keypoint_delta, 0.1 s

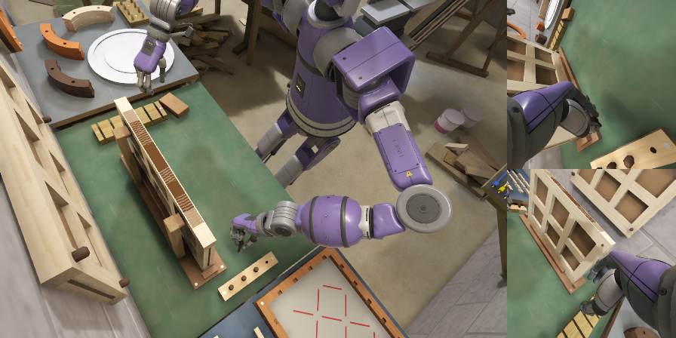R -206 676 675, 0 100 0, -49 0 -87, 44, tips 15 17 124, 24 76 125, 7 76 125, -10 40 66. L 95 847 237, -14 88 -45, 66 -26 -71, 8, tips 15 -35 125, 24 -59 126, 7 -58 125, -10 -41 59. Base. Camera 927, 13 85 50, 99 -15 0

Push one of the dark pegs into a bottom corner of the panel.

R500500500503500504498500496t500500500i500501500r500500499 L489517517474480480486479469t500493498i499505498m500502499r500499499 B500500500
